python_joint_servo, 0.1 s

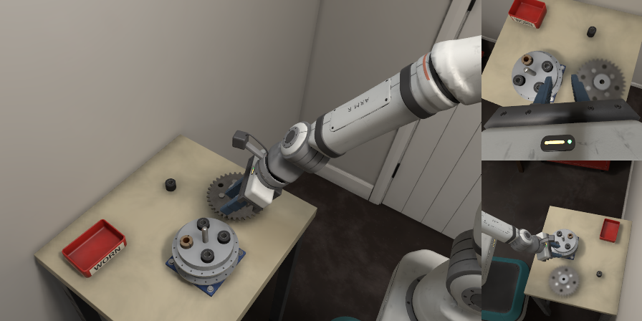R joints -3 7 135 -110 -10 -82, 525 59 128, 55 19 -81, 31 -95 -1, 35. Torso joints 415. Camera 265 510 792, 32 -61 -72, -86 -50 4
arm.servo_j([-0.048, 0.119, 2.360, -1.912, -0.174, -1.437])
arm.gripper.move(0.035)
torso.move(0.415)

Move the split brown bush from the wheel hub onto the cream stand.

arm.servo_j([-0.046, 0.087, 2.348, -1.784, -0.302, -1.658])
